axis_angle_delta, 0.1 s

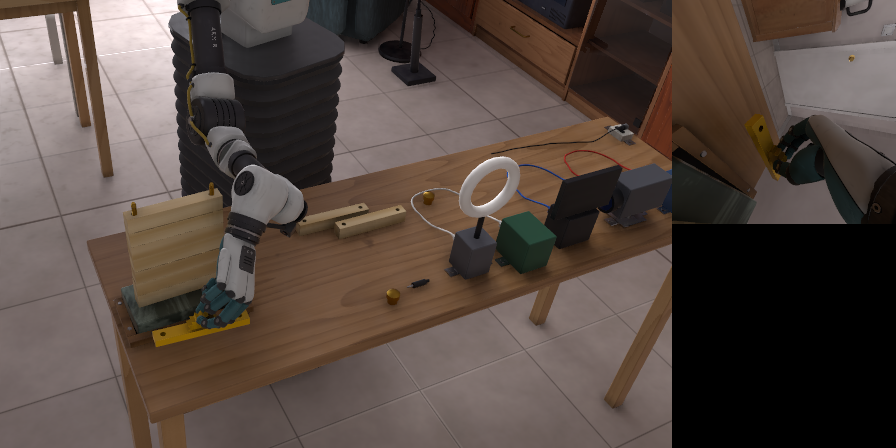R 567 -555 81, -29 -64 -71, 95 -28 -14, 9, tips 16 37 125, 22 63 125, 4 60 123, -10 40 66, -22 39 59. Base. Camera 1279 -999 968, -54 55 -63, 67 74 8

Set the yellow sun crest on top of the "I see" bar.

position: 0.4 0.8 5.1; rotation: -0.32 -0.95 -0.06 8.0; gripper: 0.0; thumb: 0.0 1.4 -0.4; index: -0.1 -0.5 -0.1; middle: 0.0 -0.6 -0.3; ring: 0.0 0.0 0.1; little: 0.1 0.0 0.0
